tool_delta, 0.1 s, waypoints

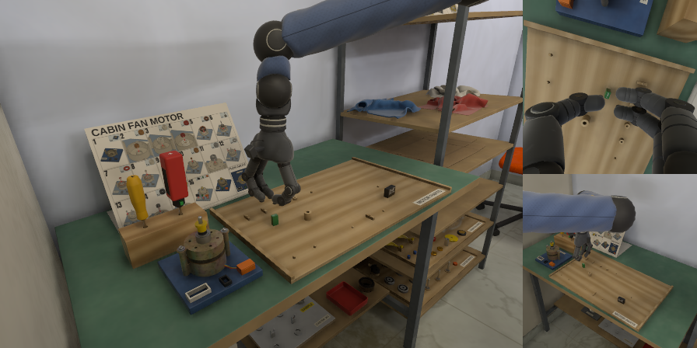R -1 364 693, -8 100 -4, -71 -3 70, 14, tips 0 -19 158, 15 18 160, -15 17 160. Base. Camera 445, -3 39 92, 100 7 0

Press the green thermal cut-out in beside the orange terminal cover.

R501500504504491499499t500500500i500500500m500500500 B500500500
